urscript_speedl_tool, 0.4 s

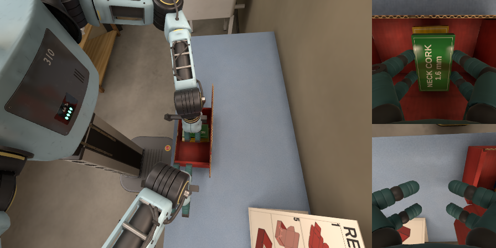R -74 552 21, 0 100 0, 8 0 100, 34, tips 19 -25 109, 19 25 110, -19 25 110, -19 -25 109. L -40 612 236, 0 100 1, 10 -1 100, 49, tips 19 32 130, 19 -34 131, -19 -33 131, -19 33 131. Base. Camera 682, -11 91 39, 99 12 0

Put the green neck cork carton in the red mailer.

speedl(in_tool([0.000, 0.000, 0.000, 0.00, 0.00, 0.00]), a=5) # right
rq_move(177) # right
set_thumb([0.000, 0.000, 0.000]) # right
set_index([0.000, 0.000, 0.000]) # right
set_middle([0.000, 0.000, 0.000]) # right
set_ring([0.000, 0.000, 0.000]) # right
speedl(in_tool([0.001, 0.001, 0.044, 0.00, 0.00, 0.00]), a=5) # left
rq_move(176) # left
set_thumb([0.000, 0.000, 0.000]) # left
set_index([0.000, 0.000, 0.000]) # left
set_middle([0.000, 0.000, 0.000]) # left
set_ring([0.000, 0.000, 0.000]) # left
set_base([0.000, 0.000, 0.000])
